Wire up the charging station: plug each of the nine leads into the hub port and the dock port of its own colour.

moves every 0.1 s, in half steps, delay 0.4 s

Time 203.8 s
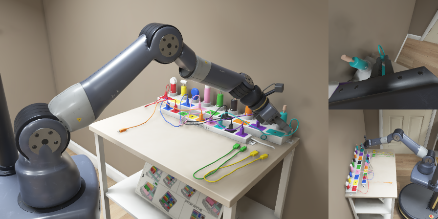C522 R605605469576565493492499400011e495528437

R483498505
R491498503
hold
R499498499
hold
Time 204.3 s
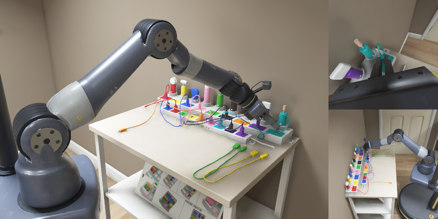C522 R598605474576565493492499400011e491525440

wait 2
R497498497501500499500
hold
R499500496
hold
R500506497
R499510499
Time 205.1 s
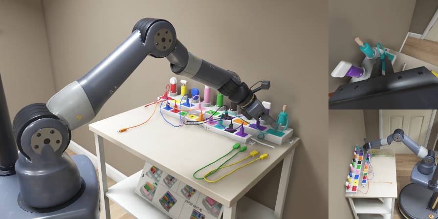C522 R597605474576565494492500400011e491525440

R499516499
R499524499
R499530499
R499534499
R497528497
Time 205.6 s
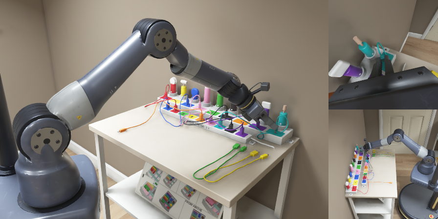C522 R597607474577564494492500400011e492526440

hold
hold
R497514497
R500500497500500506512
R499498496
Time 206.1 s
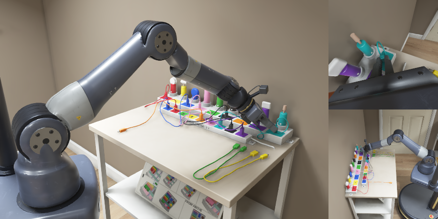C522 R597608474578563494492500400011e492527440

hold
hold
R497496500500500500500
hold
hold
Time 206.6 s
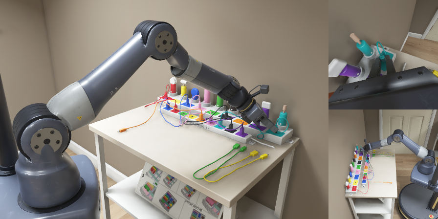C522 R597608474576564494492500400023e492526440

hold
R480482499
R460464501500500500495
R459454503501500501500
R466454502501498507500
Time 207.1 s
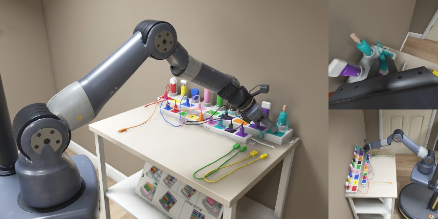C522 R597608474576564494492500400023e492526440

R456440503501494518500
R438426506500492527500
R420422511502490534500
R410434512500488538500
R403448513499488537500
